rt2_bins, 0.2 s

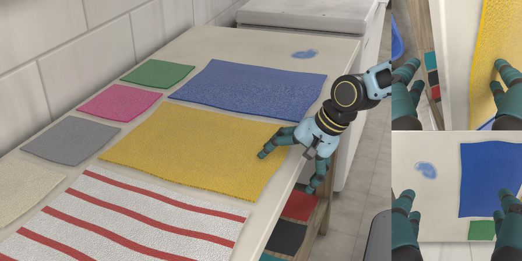R 506 16 280, 0 0 -100, 0 100 0, 112, tips 19 -66 131, 19 66 131, -19 66 131, -19 -66 131. L 381 470 -14, 50 -1 -86, 86 -2 50, 103, tips 19 60 131, 19 -59 131, -19 -59 131, -19 60 131. Camera 192 1217 536, 41 -75 -51, -89 -44 -6

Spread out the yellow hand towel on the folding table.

0 128 128 128 128 128 128 0 128 128 128 128 128 128 128 128 128 128 128 128 128 128 132 128 128 128 23 128 128 128 128 128 128 128 128 128 128 128 128
